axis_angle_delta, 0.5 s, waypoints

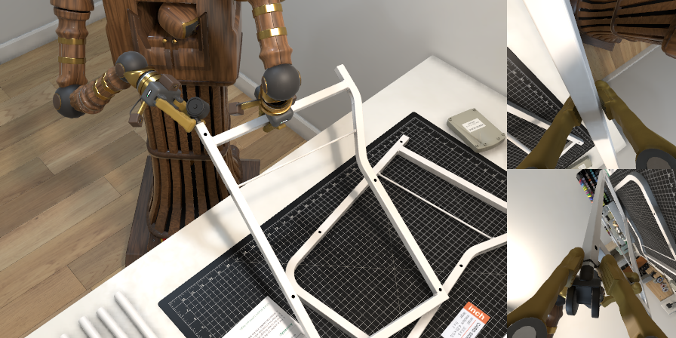R 439 93 1009, 66 73 -15, -63 44 -64, 21. L 391 252 977, -40 -11 -91, -76 -52 39, 8. Camera 1299 252 1878, -65 -2 -76, -5 100 1

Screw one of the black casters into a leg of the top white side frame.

right position: 0.1 -0.2 0.1; rotation: -0.60 -0.48 -0.64 0.5; gripper: 0.9
left position: 0.0 0.0 0.1; rotation: 0.46 -0.11 -0.88 0.1; gripper: 0.0
